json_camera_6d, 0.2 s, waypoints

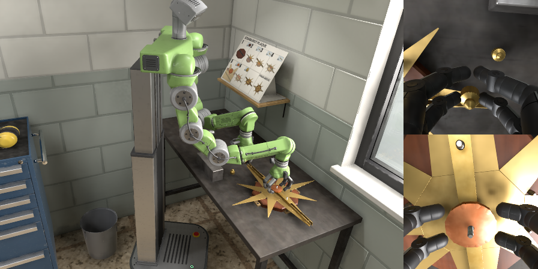R 366 271 1635, -5 88 48, 93 -14 34, 53, tips 19 -34 134, 18 35 134, -18 35 134, -18 -34 133. L 209 135 1715, -5 88 48, -48 -44 76, 2, tips 18 10 143, 18 -8 142, -18 -18 146, -18 17 147. Base. Camera 1864, 5 -88 -48
{"right": {"position": [0.366, 0.271, 1.635], "rotation": [-0.360, -0.464, 0.810, 0.932, -0.136, 0.336], "gripper": 0.053, "thumb": [0.019, -0.034, 0.134], "index": [0.018, 0.035, 0.134], "middle": [-0.018, 0.035, 0.134], "ring": [-0.018, -0.034, 0.133]}, "left": {"position": [0.209, 0.135, 1.715], "rotation": [-0.879, 0.193, -0.437, -0.475, -0.440, 0.762], "gripper": 0.002, "thumb": [0.018, 0.010, 0.143], "index": [0.018, -0.008, 0.142], "middle": [-0.018, -0.018, 0.146], "ring": [-0.018, 0.017, 0.147]}, "base": [0.000, 0.000, 0.000]}

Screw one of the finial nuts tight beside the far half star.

{"right": {"position": [0.366, 0.262, 1.630], "rotation": [-0.360, -0.464, 0.810, 0.932, -0.137, 0.336], "gripper": 0.052, "thumb": [0.019, -0.034, 0.134], "index": [0.018, 0.034, 0.134], "middle": [-0.018, 0.035, 0.134], "ring": [-0.018, -0.035, 0.134]}, "left": {"position": [0.209, 0.135, 1.715], "rotation": [-0.879, 0.194, -0.436, -0.475, -0.441, 0.762], "gripper": 0.010, "thumb": [0.019, 0.011, 0.144], "index": [0.018, -0.010, 0.143], "middle": [-0.018, -0.008, 0.143], "ring": [-0.018, 0.007, 0.143]}, "base": [0.000, 0.000, 0.000]}
